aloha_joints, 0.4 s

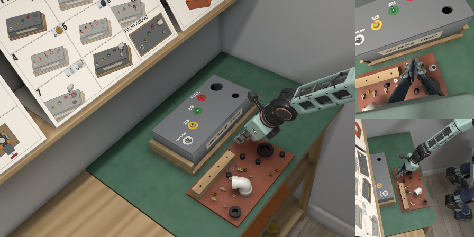R joints -15 26 6 108 -14 14 15, 609 196 858, 51 16 -85, 30 -95 0, 5. Torso joints 229. Base. Camera -103 726 1871, 64 -28 -71, -49 -87 -10
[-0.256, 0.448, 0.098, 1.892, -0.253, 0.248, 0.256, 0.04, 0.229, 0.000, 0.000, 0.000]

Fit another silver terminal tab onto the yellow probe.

[-0.184, 0.428, 0.214, 1.702, -0.186, 0.465, 0.141, 0.00, 0.229, 0.000, 0.000, 0.000]
